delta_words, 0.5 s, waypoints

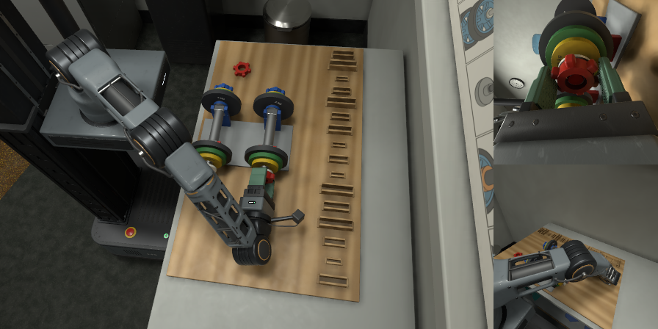R -26 911 427, 16 0 99, 26 96 -5, 58. Base. Camera 1006, -7 89 46, 100 7 0

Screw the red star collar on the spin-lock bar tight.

R up 1 tipaway 2 tipleft 13 open 10 B500500500
